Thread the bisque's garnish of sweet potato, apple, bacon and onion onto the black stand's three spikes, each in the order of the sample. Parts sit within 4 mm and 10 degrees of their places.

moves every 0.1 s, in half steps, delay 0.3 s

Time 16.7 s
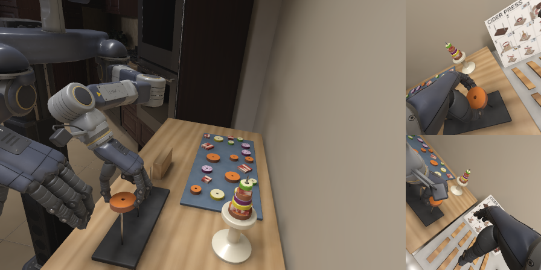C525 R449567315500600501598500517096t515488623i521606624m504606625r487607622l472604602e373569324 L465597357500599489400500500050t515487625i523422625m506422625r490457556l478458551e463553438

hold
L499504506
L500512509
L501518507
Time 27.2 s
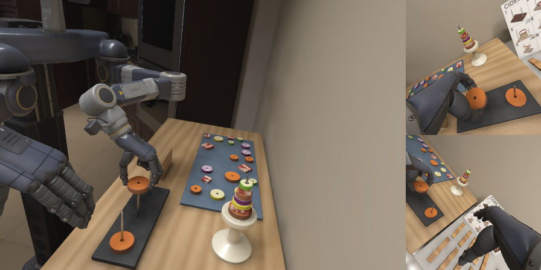C525 R450567315500600501598500517096t515488623i521606624m504606625r487607622l472604602e373569324 L469602381500599488400500500050t515487625i524422625m506423625r490457556l478458551e479552456

L499558508485500500500e509534519
R498498504 L498558505487500501500e506536516
L498558504491500500500e502532510
L498554504
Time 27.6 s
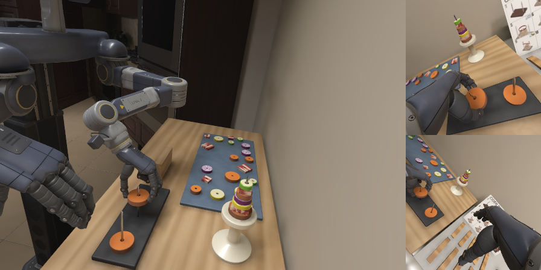C525 R450567315500600501598500517096t515488623i521606624m504606625r487607622l472604602e373569324 L469614382500598481400500500050t515487625i524422625m506423625r490457556l478458551e480557459

L498536504
L498516504
L498506504
hold
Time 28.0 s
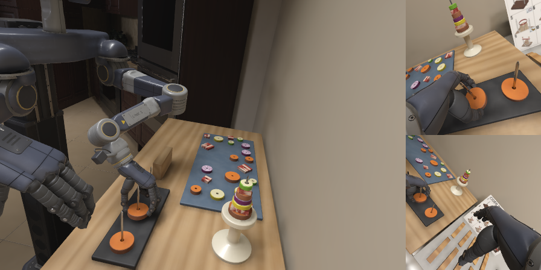C525 R450567315500600501598500517096t515488623i521606624m504606625r487607622l472604602e373569324 L468626382500597476400500500050t515487625i524422625m506423625r490457556l478458551e481565461

hold
hold
hold
hold
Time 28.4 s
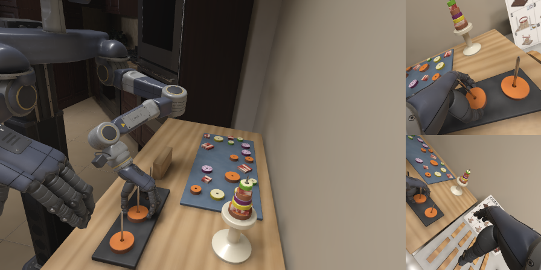C525 R450567315500600501598500517096t515488623i521606624m504606625r487607622l472604602e373569324 L468627382500597476400500500050t515487625i524422625m506423625r490457556l478458551e481566461

L500498504
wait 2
Lt500490499i500504500m500504499
Lt500497500i500501500m500501500
Lt500501500i500499500m500499500
Lt500502500i500498500m500498500
L499484502t500503500i500497500m500497500
L499466502t500504500i500496500m500496500
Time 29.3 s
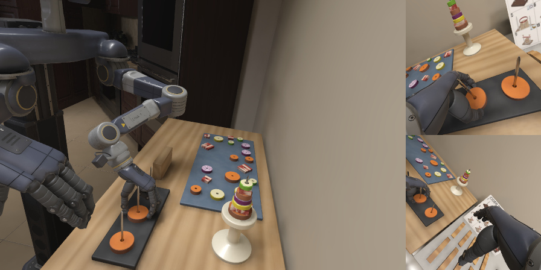C525 R450567315500600501598500517096t515488623i521606624m504606625r487607622l472604602e373569324 L468627382500597476400500500051t515488625i524421625m506422625r490457556l478458551e481566461

L498444504t500506500i499493500m500492500r500502504l501502503e502470496
L497428503t500504500r500501504l500501503e504460500
L497408501t500502500r500502507l500501504e502454496
L502398505m500498500r500500504l500501502e504452500
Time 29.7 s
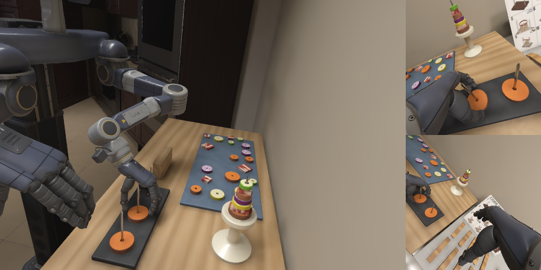C525 R450567315500600501598500517096t515488623i521606624m504606625r487607622l472604602e373569324 L469623382500597476400500500059t515492625i524418625m506419625r490457556l478458551e481565461

L515400515t500499500r500500504l501503504e507452514
L531414529503500499500r500500502l501501504e514456533
L555446549r500500502e521470555
L576478565502500501500l500500502e528488580
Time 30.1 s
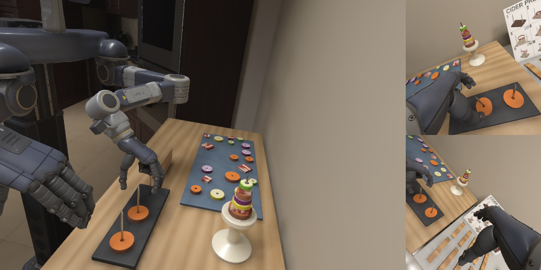C525 R450567315500600501598500517096t515488623i521606624m504606625r487607622l472604602e373569324 L469603382500597476400500500067t515495625i523413625m506413625r490459562l478460555e482555462

L586496571504500502500r500501501l500500501
L586504573504500500500r500501501
L584508572r500501501e514508587
L583510570503500499500e507504582
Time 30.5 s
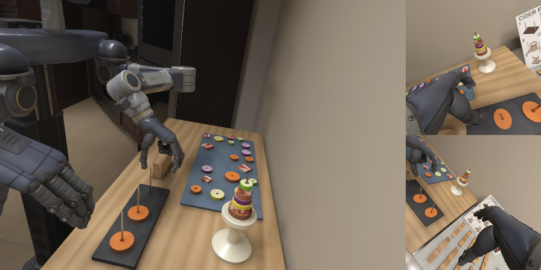C525 R450567315500600501598500517096t515488623i521606624m504606625r487607622l472604602e373569323 L485593395500598478400500500066t515494625i523413625m506412625r490459565l479461559e488549479

L583514570504500500500e503508582
L584518572504500500500e498514574
L584522572504500500500e494512572
L583526570504500500500e492514562
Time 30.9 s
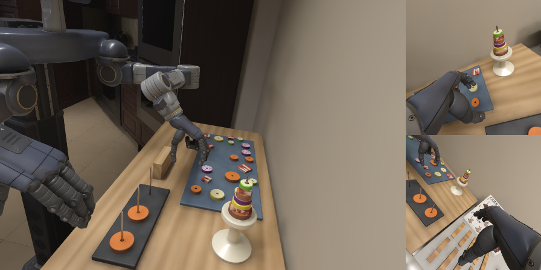C525 R450567315500600501598500517096t515488623i521606624m504606625r487607622l472604602e373569324 L502595408500598480400500500066t515494625i523413625m506412625r490460566l479461559e490550493

L581530569504500500500e490516557
L579534568503500497500e491518551
L579540568503498497500e489520543
L576544565503498499500
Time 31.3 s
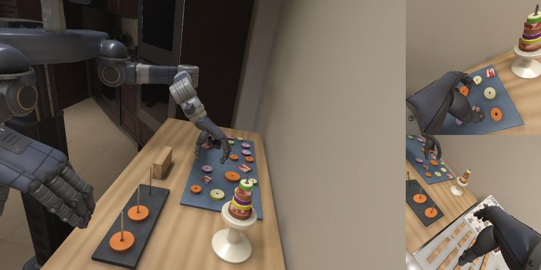C525 R450567315500600501598500517096t515488623i521606624m504606625r487607622l472604602e373569324 L520601423499599484400499500066t515494625i523413625m506412625r490460566l479461560e489552509

L566550558503500499500
L553552548503500499500
L533548530
L515536515e498514499
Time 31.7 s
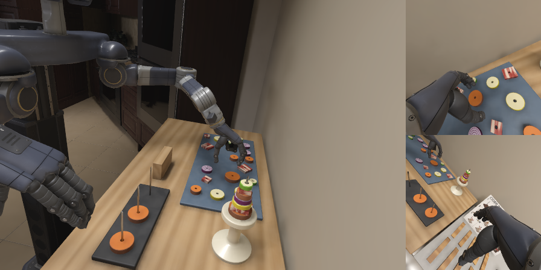C525 R450567315500600501598500517096t515488623i521606624m504606625r487607622l472604602e373569323 L538610436500599486400500500066t515494625i523413625m506412625r490460566l479461560e487557519

L504518506
L499504502
hold
hold
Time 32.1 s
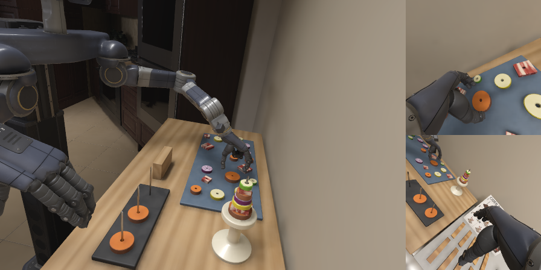C525 R450567315500600501598500517096t515488623i521606624m504606625r487607622l472604602e373569324 L544619442500599488400500500066t515494625i523413625m506412625r490460566l479461560e486562522

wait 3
L497500501
hold
hold
L499498502
hold
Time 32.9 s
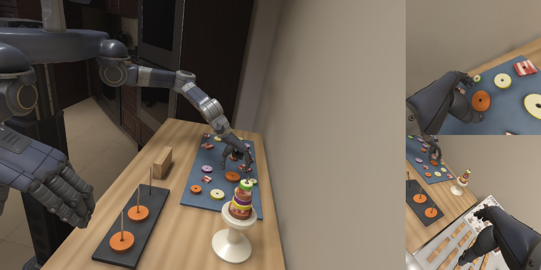C525 R450567315500600501598500517096t515488623i521606624m504606625r487607622l472604602e373569324 L544620442500599487400500500066t515494625i523413625m506412625r490460566l479461560e486562521

L497510501t500496500i500505500m500505500
L497532501
L497544501t500496500m500505500
L497538501t500496500i500505500m500505500
L497524501i500505500m500505500
Lt499496500i500505500m500505500
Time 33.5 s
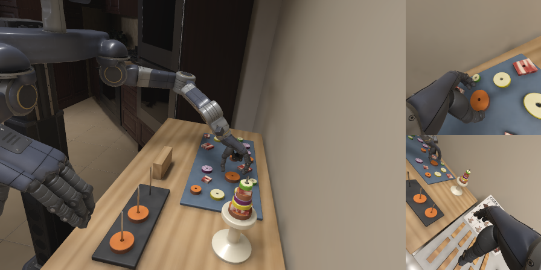C525 R450567315500600501598500517096t515488623i521606624m504606625r487607622l472604602e373569324 L544623442500599488400500500060t515492625i523416625m506416625r490460566l479461560e486564521

L497502503502500501500t500501500i500505500m500499500
Lt500498500i500501500m500501500
L499492502t501492499i500502499m500503499r500500498l500500499
L499478502t501487499i500503499m500505499r500500497l501500497e502486501
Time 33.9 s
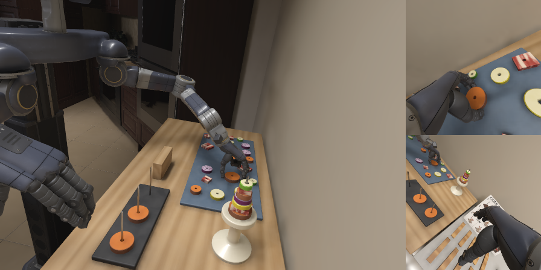C525 R450567315500600501598500517096t515488623i521606624m504606625r487607622l472604602e372569324 L544628441500599488400500500053t515489625i523421626m506420625r490460566l479461560e485568520

L496456500i500505499m500505499e504474502
L487438499t500488499i499507500m500507499r500500497l501499497e504468502
L468428488r500500497l501500497e504464502
L447426476e505464494
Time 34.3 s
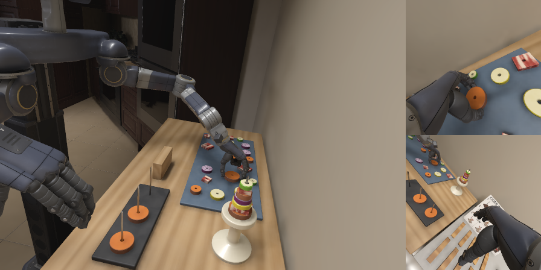C525 R450567315500600501598500517096t515488623i521606624m504606625r487607622l472604602e373569324 L544627441500599488400500500052t516488624i524421625m506420625r490460564l479461558e486566520

L430432466r500500497l500500498e507464490
L419440460e509466480
L412450456t501488499r500499497l500500498e509470469
L410452456
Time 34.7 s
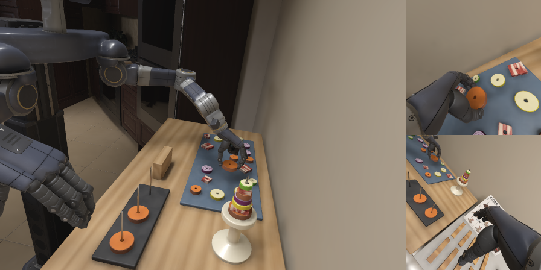C525 R450567315500600501598500517096t515488623i521606624m504606625r487607622l472604602e372569324 L537613439500599488400500500051t515488624i523422626m506421625r490460561l479461555e486559521

L408460457l500499498
L406464456
L405472453r499499499e511484437
L403480452e509482432
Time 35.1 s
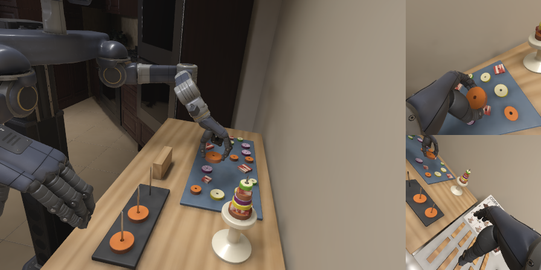C525 R450567315500600501598500517096t515488623i521606624m504606625r487607622l472604602e373569323 L519601429500599488400500500051t515488625i523422626m506421625r491460558l479461553e488552515

L402486454e506486428
L400494453r500498499l500499499e501490419
L406498456e494478416
L413504459e487466420
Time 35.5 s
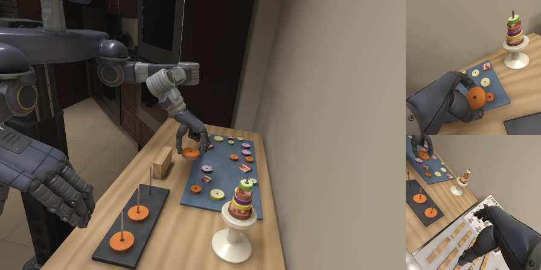C525 R450567315500600501598500517096t515488623i521606624m504606625r487607622l472604602e373569324 L499595419500599488400500500051t516488625i523422626m506421625r490459557l479459551e490548502

L431510469e486460439
L454516481e489476460
L477514492e496494481
L492506499e499500493
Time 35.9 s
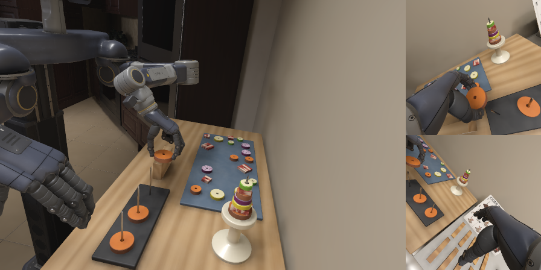C525 R450567315500600501598500517096t515488623i521606624m504606625r487607622l472604602e373569324 L478594409501599488400500500051t516488625i523422626m506421625r490457556l478458551e489543484

hold
hold
hold
L499504502
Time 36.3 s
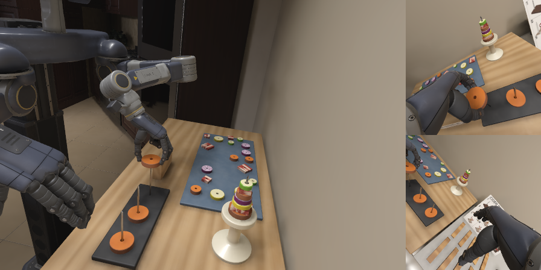C525 R450567315500600501598500517096t515488623i521606624m504606625r487607622l472604602e373569324 L472597406500599488400500500051t516488625i523422626m506421625r490457556l478458551e487540478

L501512503
L501520503
L500526504
L498532504498500499500
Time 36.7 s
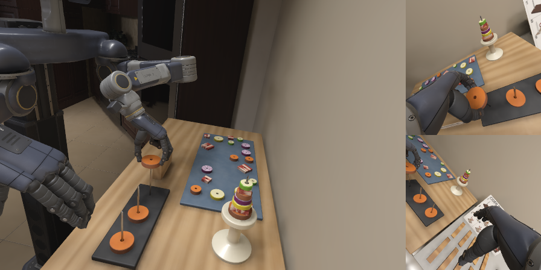C525 R450567315500600501598500517096t515488623i521606624m504606625r487607622l472604602e373569324 L472598406500599489400500500051t516488625i523422626m506421625r490457556l478458551e487540478

L499540502
L498550504491500500500e506528507
L499556506485500500500e509530519
L499558508483500499500e506534516
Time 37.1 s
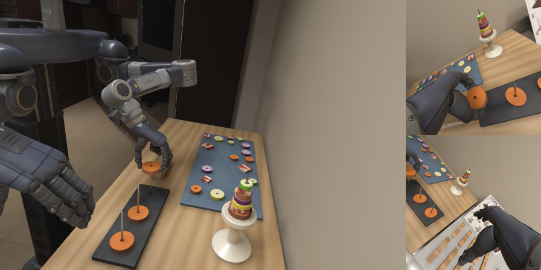C525 R450567315500600501598500517096t515488623i521606624m504606625r487607622l472604602e373569324 L472605406500599488400500500051t516488625i523422626m506421625r490457556l478458551e487543477

L499558506485500500500e506536516
L498558504e505536504
L498556504e499532497
L499536502
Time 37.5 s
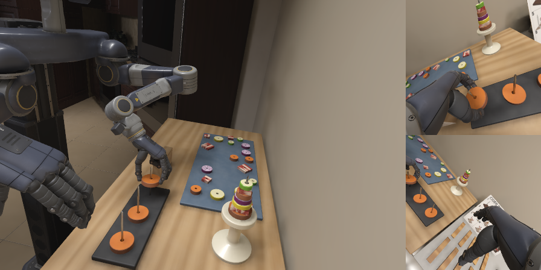C525 R450567315500600501598500517096t515488623i521606624m504606625r487607622l472604602e373569324 L472617407500598478400500500051t516488625i523422626m506422625r490457556l478458551e489550480

L499516502
L498504504
hold
hold
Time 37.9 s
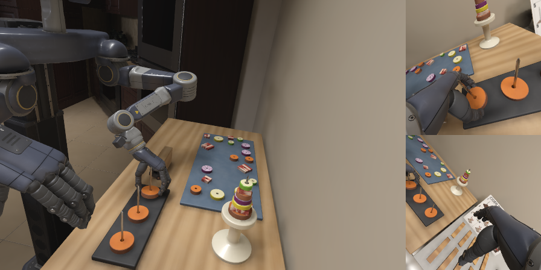C525 R450567315500600501598500517096t515488623i521606624m504606625r487607622l472604602e373569324 L472627406500597476400500500051t516488625i523422626m506422625r490457556l478458551e489556480

hold
L499500502t500494500i500503500m500503500
Lt501500500i500501500m500501500
Lt500501500i500498500m500498500
L499498502t500502500i500497500m500497500
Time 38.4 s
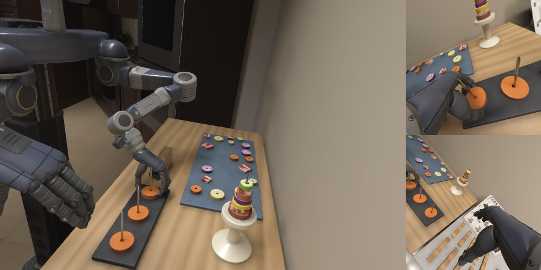C525 R450567315500600501598500517096t515488623i521606624m504606625r487607622l472604602e373569324 L472627407500597476400500500051t516488625i524422626m506421625r490457556l478458551e489557480

L499486502t500503500i500496500m500496500
L498468504t500504500i500494500m500495500r500501502l500501501
L498448504t499502500r500503503l501502505
L499432502t499500500r500501505l500501504e502460510
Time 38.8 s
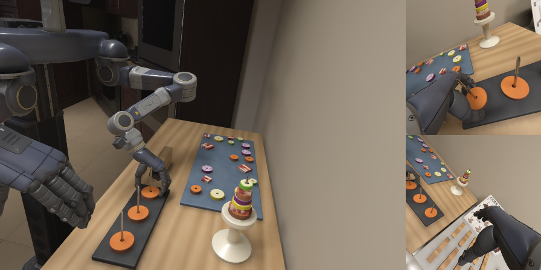C525 R450567315500600501598500517096t515488623i521606624m504606625r487607622l472604602e373569324 L472627406500597476400500500055t516490625i524420626m506419625r490457556l478458551e489557480

L499414502r500501503l501502504e501450512
L498402504r500499505l500501504e496446509
L509400510500498500500r500501505l501501504e496446520
L525410518502494501500r500501505l500499503
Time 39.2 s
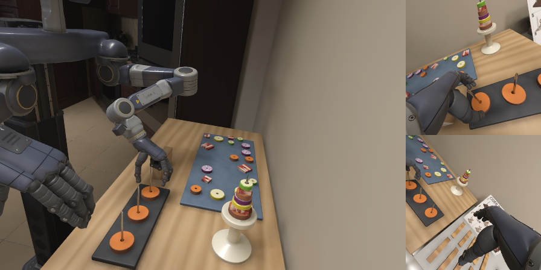C525 R450567315500600501598500517096t515488623i521606624m504606625r487607622l472604602e373569324 L473615407500597476400500500062t515492625i524414626m506415625r490459560l478460555e489552481

L552440536504490500500l501500502
L576474551504486500500l500500501
L588494559506484501500e502498569
L590500558506482501500e498496563
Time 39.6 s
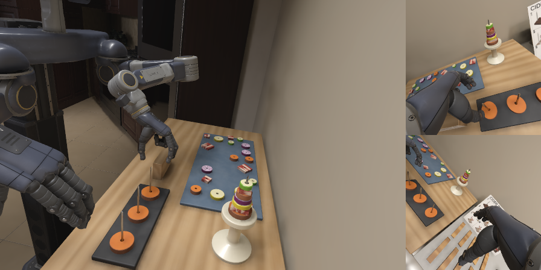C525 R450567315500600501598500517096t515488623i521606624m504606625r487607622l472604602e373569324 L476595409501597477400500497062t515492625i524414626m506415625r490460565l479461559e488540486

L588504557506482501500e496498553
L588508559506480501500e495500546
L588510559506480501500
L588512559508478501500
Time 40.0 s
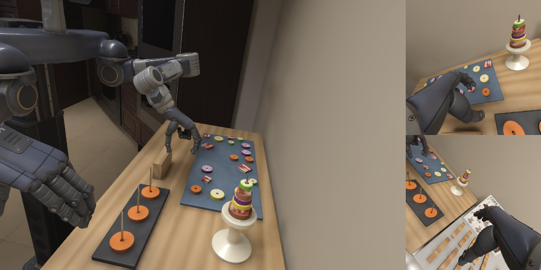C525 R450567315500600501598500517096t515488623i521606624m504606625r487607622l472604602e373569324 L496594421503598482401500484062t515492625i524414626m506415625r490460566l478461560e489539500

L588516557508478501500
L588520557508478501500e499506513
L587524556506480501500e500510511
L587526556506480501500e501516507
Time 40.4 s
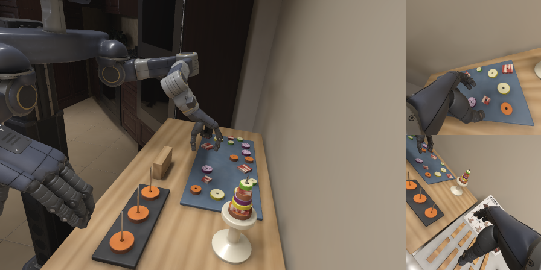C525 R450567315500600501598500517096t515488623i521606624m504606625r487607622l472604602e373569324 L515596433503599488405499469062t515492625i524414626m506415625r490460566l478461560e488540509

L584530557505480502500e503516499
L582532556505480502500
L583536554505482502500
L580542551505484502500
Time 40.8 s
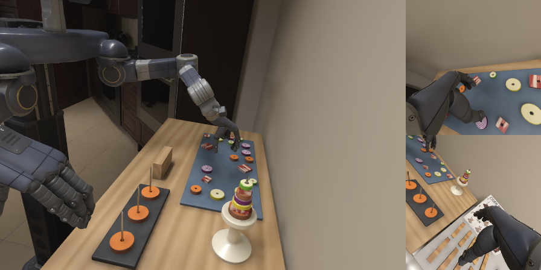C525 R450567315500600501598500517096t515488623i521606624m504606625r487607622l472604602e373569324 L535602445503600494411500455062t515492625i524414626m506415625r490460566l478461560e488542512

L567548545505484502500
L554552535504488500500
L533546524503492499500e506526476
L515534511e505518485
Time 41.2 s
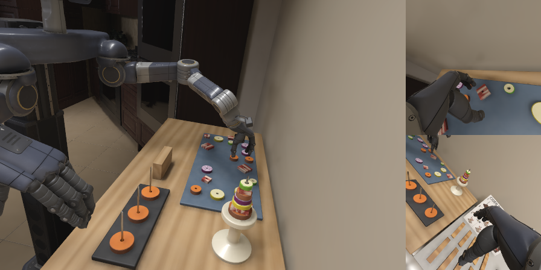C525 R450567315500600501598500517096t515488623i521606624m504606625r487607622l472604602e373569324 L553611456500600498418499443062t515492625i524414626m506415625r490460566l478461560e489548510

L502518505e503510493
hold
hold
L499498502
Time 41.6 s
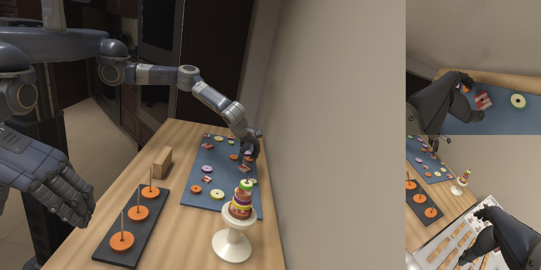C525 R450567315500600501598500517096t515488623i521606624m504606625r487607622l472604602e372569324 L560620460500600500421500439062t515492625i524414626m506415625r490460566l478461560e490554506

L499502502t500497500i500503500m500504500
L499522502500496500500t500496500m500505500
L497540501t500496500i500503500m500505500
L497542501500496500500t500496500i500504500m500505500
L499530502t500496500i500504500m500505500
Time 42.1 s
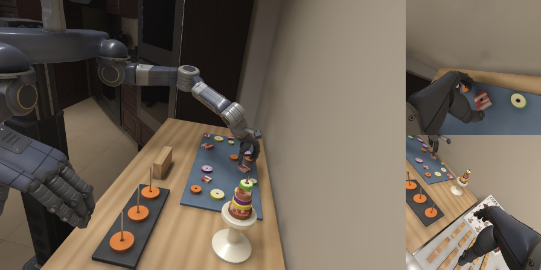C525 R450567315500600501598500517096t515488623i521606624m504606625r487607622l472604602e372569324 L560620460500600500420500439061t515492625i524415626m506415625r490460566l478461560e490554506

L498516504i500504500m500505500
Lt500496500i500505500m500505500
Li500505500m500505500
L499500502t499495500i500506500m500505500
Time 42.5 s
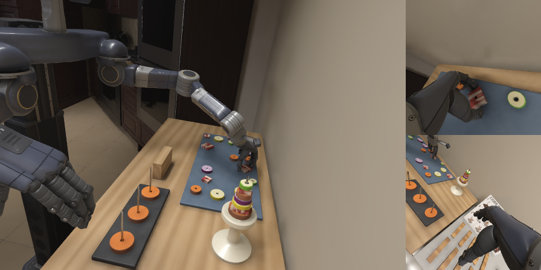C525 R450567315500600501598500517096t515488623i521606624m504606625r487607622l472604602e372569324 L560629460500600500422500437049t515486625i524420626m506423625r490460566l478461560e490559504

L499486502t499500500i500506500m501500500
L497468501i500507500m500499500e498480504
L491448496500504500500t500498499i500502499m500501499e502466505
L482436486500506500500t501492499i500502499m500504499r500500499l500500499
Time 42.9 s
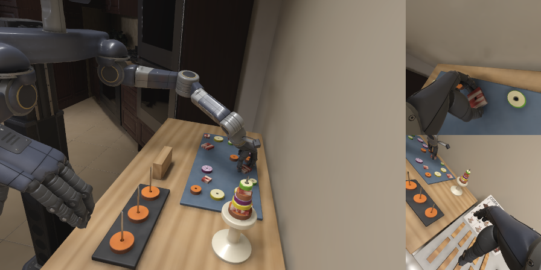C525 R450567315500600501598500517096t515488623i521606624m504606625r487607622l472604602e372569324 L560629460500600500422500437043t515485625i524425626m506427625r490460566l478461560e490559504

L463436466500510500500t501487498i499503499m500506499r500500497l501500497
L448438444500514500500t501489499m500505499
L436452432500516500500i499505499r500500497l501499497e500474485
L430462427500516500500r500500497l501499497e501474472
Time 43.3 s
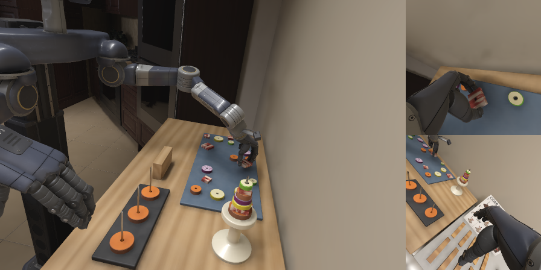C525 R450567315500600501598500517096t515488623i521606624m504606625r487607622l472604602e372569324 L558619458500600500421500439042t515485624i524428625m506428625r490460566l478461559e490553505

L429468424500516500500r500500497e500480471
L429470424499518502500e500484465
L429472424499518502500r500500497l500500498e499486462
L429474424500518500500e498486455
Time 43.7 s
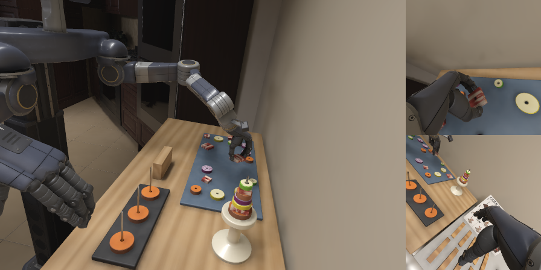C525 R450567315500600501598500517096t515488623i521606624m504606625r487607622l472604602e372569324 L545608445501600500415501448039t515483624i523428625m507428625r490460562l479460556e490547503

L429476424500520500500e497488453
L429476424499520502500r500499498l500499498e495488452
L429478424499520502500e493492447
L427480424500520500500e490494439
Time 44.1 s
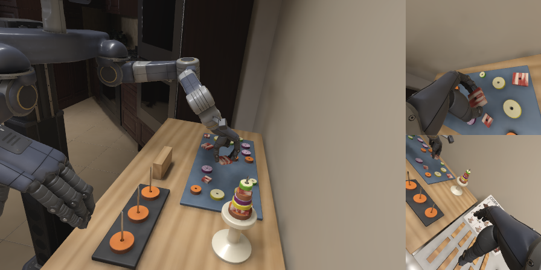C525 R450567315500600501598500517096t515488623i521606624m504606625r487607622l472604602e373569324 L530602428501600500408501460039t515483624i523428625m507428625r491460559l479460553e490543494

L427482424500520500500r499499499l500499499e487494440
L427484424498520499500e485494441
L427486424500520500500
L427488424499520502500r500498499
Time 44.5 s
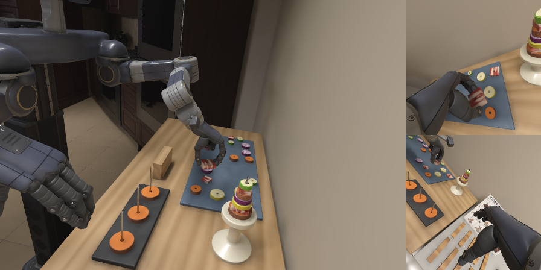C525 R450567315500600501598500517096t515488623i521606624m504606625r487607622l472604602e373569324 L514598411500600500403500475039t515483624i523428625m507428625r491459557l479459551e488541483

L427492424499520502500e473502433
L427494424498520499500e467500431
L427496424498518499500e462502428
L427498424500518500500e457506428
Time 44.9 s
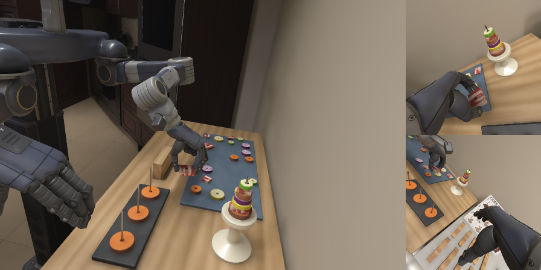C525 R450567315500600501598500517096t515488623i521606624m504606625r487607622l472604602e373569324 L498595393500600500401500490039t515483624i523428625m507428625r490458556l478458551e484541468

L427500424500516500500e451508428
L427500424498516499500e446508430
L432502430498514499500e446512439
L441506441498512499500e447510446
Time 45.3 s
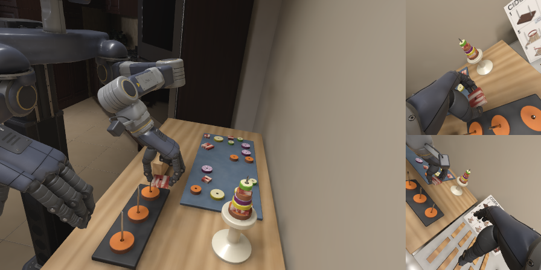C525 R450567315500600501598500517096t515488623i521606624m504606625r487607622l472604602e373569324 L482594376500600500400500504039t515483624i523428625m507428625r490457556l478458551e476541453

L457512459
L476514476499504502500
L489510491
hold
